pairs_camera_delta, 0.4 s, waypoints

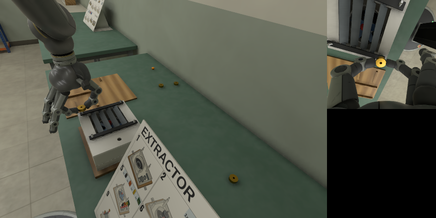R -286 2 621, -3 78 63, -70 43 -57, 22, tips 0 -26 158, 30 106 170, 0 20 160, -30 106 171. Base. Camera 511, 5 -78 -63

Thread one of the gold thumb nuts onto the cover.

position x=+0 y=+7 z=+5 grip=-15 thumb thumb_x=+0 thumb_y=+3 thumb_z=-1 index index_x=+0 index_y=+0 index_z=+0 middle middle_x=+0 middle_y=-4 middle_z=-1 | base forward=+0 left=+0 turn_left=+0.0
